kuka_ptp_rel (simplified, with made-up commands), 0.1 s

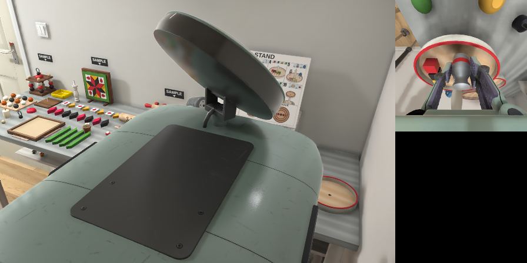R joints -83 87 76 104 67 95 -114, 643 165 94, 0 -41 -91, 100 0 0, 37. Torso joints 619. Base. Camera -343 -182 816, 79 36 -49, 42 -91 1

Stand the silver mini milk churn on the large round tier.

PTP_REL {A1 -0.03, A2 -0.33, A3 0.49, A4 0.11, A5 0.44, A6 -0.35, A7 0.15}
GRIP(32.9)
